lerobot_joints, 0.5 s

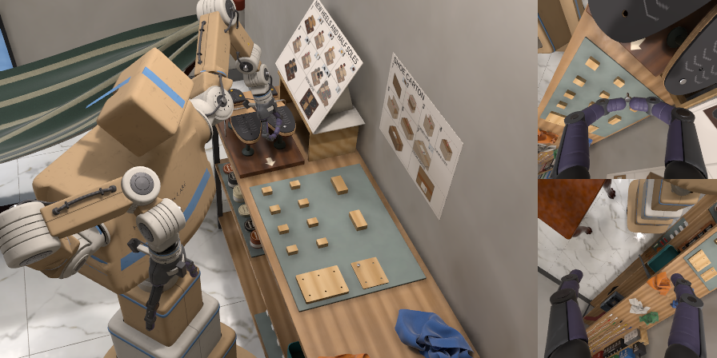R joints 160 30 -117 115 -78 58 77, 279 -238 500, 0 0 -100, 0 100 0, 126, tips 0 -74 146, 0 74 147. L joints 44 132 -115 115 -6 12 -14, 40 609 179, 31 2 -95, -6 100 0, 4, tips 0 11 130, 0 -9 131. Torso joints 594. Base. Camera 818 -795 1619, -35 61 -72, 86 51 1
{"right_j1.pos": 160.1, "right_j2.pos": 29.6, "right_j3.pos": -117.5, "right_j4.pos": 114.9, "right_j5.pos": -77.7, "right_j6.pos": 57.9, "right_j7.pos": 76.5, "right_grip.pos": 100, "right_thumb_x.pos": 0.0, "right_thumb_y.pos": -74.4, "right_thumb_z.pos": 146.1, "right_index_x.pos": 0.0, "right_index_y.pos": 73.7, "right_index_z.pos": 146.7, "left_j1.pos": 44.1, "left_j2.pos": 132.2, "left_j3.pos": -115.1, "left_j4.pos": 114.7, "left_j5.pos": -5.8, "left_j6.pos": 11.6, "left_j7.pos": -14.4, "left_grip.pos": 3, "left_thumb_x.pos": 0.0, "left_thumb_y.pos": 10.9, "left_thumb_z.pos": 129.9, "left_index_x.pos": 0.0, "left_index_y.pos": -9.4, "left_index_z.pos": 130.6, "t1.pos": 594.0, "forward.pos": 0.0, "left.pos": 0.0, "turn_left.pos": 0.0}

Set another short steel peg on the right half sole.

{"right_j1.pos": 160.1, "right_j2.pos": 29.6, "right_j3.pos": -117.4, "right_j4.pos": 115.0, "right_j5.pos": -77.6, "right_j6.pos": 57.8, "right_j7.pos": 76.6, "right_grip.pos": 100, "right_thumb_x.pos": 0.0, "right_thumb_y.pos": -74.4, "right_thumb_z.pos": 146.1, "right_index_x.pos": 0.0, "right_index_y.pos": 73.6, "right_index_z.pos": 146.8, "left_j1.pos": 51.6, "left_j2.pos": 135.4, "left_j3.pos": -133.2, "left_j4.pos": 94.6, "left_j5.pos": 1.0, "left_j6.pos": 30.9, "left_j7.pos": -25.1, "left_grip.pos": 0, "left_thumb_x.pos": 0.0, "left_thumb_y.pos": 8.6, "left_thumb_z.pos": 128.3, "left_index_x.pos": 0.0, "left_index_y.pos": -6.0, "left_index_z.pos": 128.6, "t1.pos": 594.1, "forward.pos": 0.0, "left.pos": -0.1, "turn_left.pos": 0.0}
